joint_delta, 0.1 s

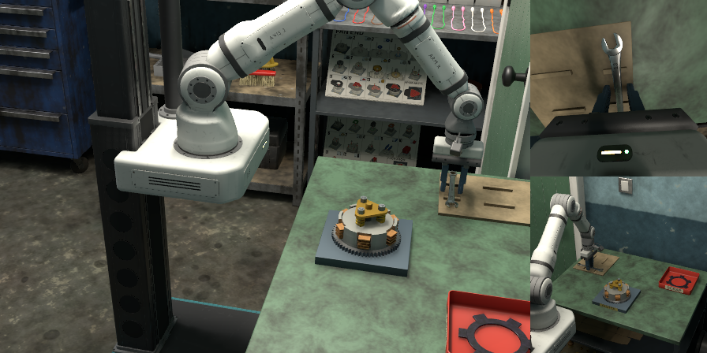R joints -10 49 92 0 39 -79, 641 99 24, -1 0 -100, -100 1 1, 30. Torso joints 509. Base. Camera 555 -1464 890, -20 85 -49, 97 24 1

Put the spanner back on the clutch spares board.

R500482502500515500500 B500500500
